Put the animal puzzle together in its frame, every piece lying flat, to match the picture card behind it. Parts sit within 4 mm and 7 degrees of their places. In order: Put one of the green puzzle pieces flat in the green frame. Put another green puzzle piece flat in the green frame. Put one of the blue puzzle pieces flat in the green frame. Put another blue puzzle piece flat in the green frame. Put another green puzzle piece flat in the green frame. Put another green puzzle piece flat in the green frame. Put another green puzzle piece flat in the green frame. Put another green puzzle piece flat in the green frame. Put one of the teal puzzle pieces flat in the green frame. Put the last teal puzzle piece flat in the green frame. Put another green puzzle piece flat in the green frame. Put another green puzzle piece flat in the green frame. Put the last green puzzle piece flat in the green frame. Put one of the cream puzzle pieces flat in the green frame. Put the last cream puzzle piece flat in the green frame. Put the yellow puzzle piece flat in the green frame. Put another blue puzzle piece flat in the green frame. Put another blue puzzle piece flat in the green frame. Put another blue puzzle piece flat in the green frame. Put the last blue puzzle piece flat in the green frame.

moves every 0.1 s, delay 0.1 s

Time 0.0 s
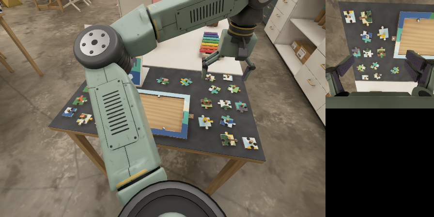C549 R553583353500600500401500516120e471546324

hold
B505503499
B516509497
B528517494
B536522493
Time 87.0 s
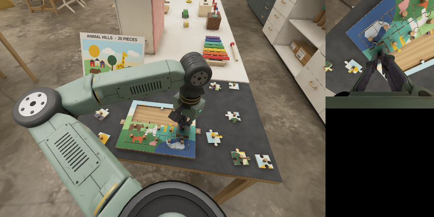C549 R522621329500600500427500569008e435571306

R500505500
hold
hold
hold
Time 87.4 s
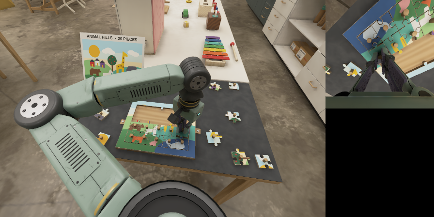C549 R521623329500600500428500569008e435573306

hold
R500500501500497500500
R500500500500494500500
R500501500500494500500
R500502500501496500500
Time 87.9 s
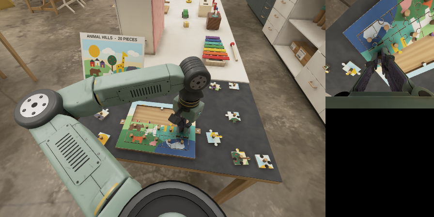C549 R521623329500600500425500566008e435572306

R500504500
R500506500500499500500
R500506500
R500505500
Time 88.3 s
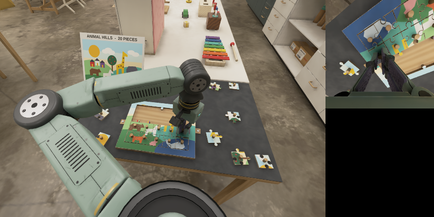C549 R521625329500600500422500563008e435573305

R499503500
hold
R500501500
hold
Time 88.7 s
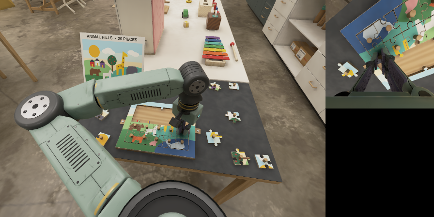C549 R521626329500600500422500563008e435574305

R500500500500500500518
hold
hold
hold
hold
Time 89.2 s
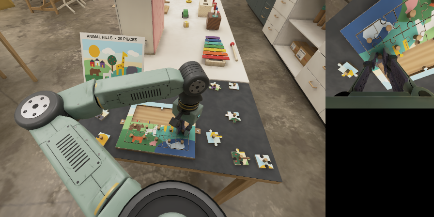C549 R521626329500600500422500563021e435574305

hold
hold
R500495500
R500488500
R497483500500499500500
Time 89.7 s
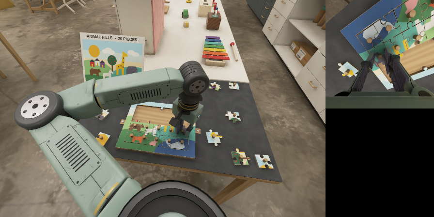C549 R521625329500600500422500563026e435573305

R492482499500497500500
R479484499500493500500
R466487499500489500500
R453492499500485500500
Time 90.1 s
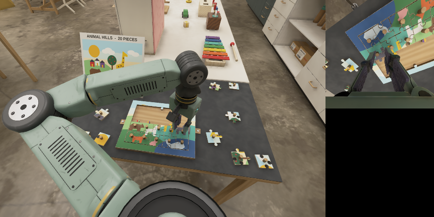C549 R517618329500600501419500559026e432570301

R444498499499482500500e471494445
R441500499499481500500e475487440
R440500498500480501500e480493442
R440500498500480501500e485503448
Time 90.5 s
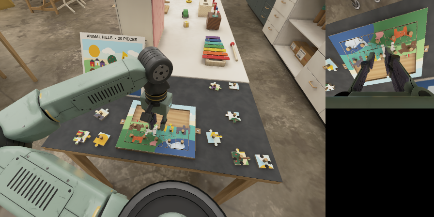C549 R494616329501600500407501536026e420567278

R441500498500480500500e489506451
R439500498500479500500e493504454
R441500498500480501500
R440501499500480501500
